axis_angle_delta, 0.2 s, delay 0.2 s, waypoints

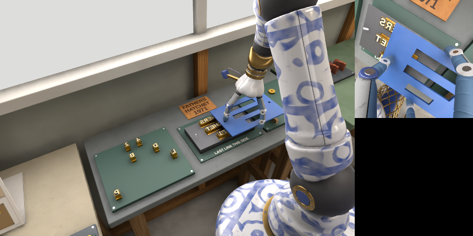R 353 -256 57, 10 23 -97, -40 -88 -25, 125, tips 0 -54 152, 73 29 146, -74 30 146. Base. Camera 89 346 665, 49 -53 -69, -78 -63 -6

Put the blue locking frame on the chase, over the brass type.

position: 4.1 6.5 -0.3; rotation: 0.85 -0.52 0.09 0.5; gripper: 11.1; thumb: 0.0 -0.1 -0.1; index: -3.5 -0.7 0.5; middle: 3.5 -0.8 0.6
base: 0.0 0.0 0.0
